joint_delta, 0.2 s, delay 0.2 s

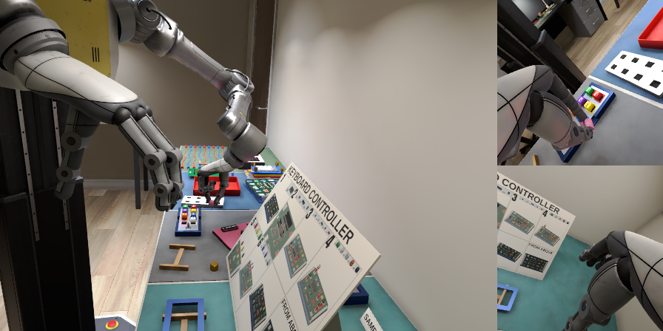R joints 78 77 -87 103 -103 35 -151, 626 -260 342, 4 2 -100, 91 41 5, 104, tips 9 -10 133, 25 112 135, 7 113 135, -11 113 131. L joints 27 58 -59 117 90 -90 -108, 337 284 84, -5 -1 -100, 96 26 -5, 3, tips 16 -35 135, 17 -61 136, 7 -47 73, -11 -44 65. Torso joints 906. Base. Camera 927 -482 480, -50 82 -28, 84 53 6

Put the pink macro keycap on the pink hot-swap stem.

R500501500500502500498500 L624411298561411402390497t500493498i501507498m500500501r500500500 T499 B500500500
